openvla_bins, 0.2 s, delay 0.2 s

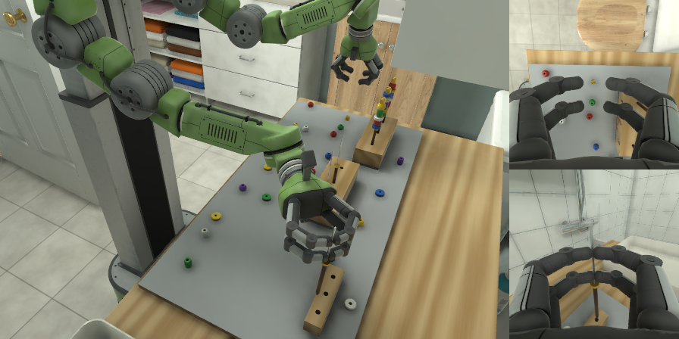R 111 122 547, 23 66 -71, -97 15 -18, 0, tips 18 -9 130, 18 6 130, -18 7 130, -18 -7 130. L 291 -262 1090, 14 57 81, 88 30 -36, 26, tips 18 21 131, 18 -21 131, -18 -21 131, -18 21 131. Base. Camera 649, 0 -77 -64

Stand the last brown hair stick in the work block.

121 98 147 127 124 124 0 128 128 128 128 128 128 128 128 128 128 128 128 128 128 128 128 128 128 53 128 128 128 128 128 128 128 128 128 128 128 128 128 128 128
